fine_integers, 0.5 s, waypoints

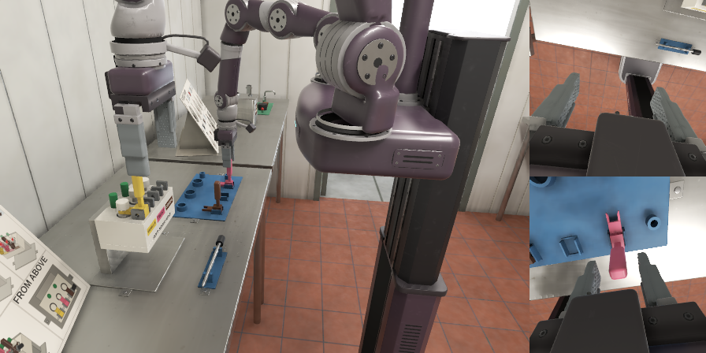R 397 -402 112, -1 1 -100, 0 -100 -1, 50. L 349 298 428, 0 -1 -100, 0 -100 1, 94. Base. Camera 135 756 624, 10 -89 -44, -99 -12 2
39660,-40197,11191,-31336,-53,162,5049,34909,29839,42755,31355,-11,-27,9400,0,0,0

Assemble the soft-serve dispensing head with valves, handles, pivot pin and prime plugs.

39611,-40190,6575,-31361,-58,112,5049,34923,29826,42748,31355,-10,-22,9400,-16,0,0
